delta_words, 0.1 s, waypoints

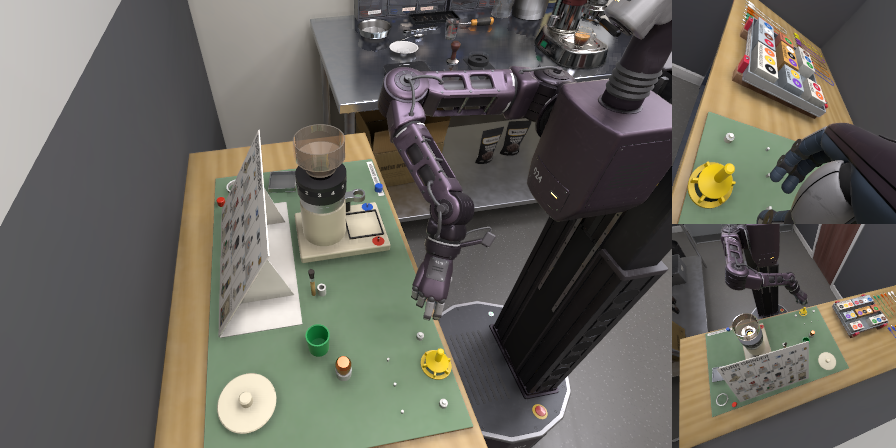R 178 704 435, 0 100 0, -35 0 -94, 23, tips 13 21 105, 20 57 105, 5 57 106, -8 34 56, -18 33 50. Base. Camera 1665, -2 73 69, 100 2 0

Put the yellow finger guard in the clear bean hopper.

R right 19 down 25 near 45 ccw 1 close 1t500500500i500500500m500500500l501500499 B500499500
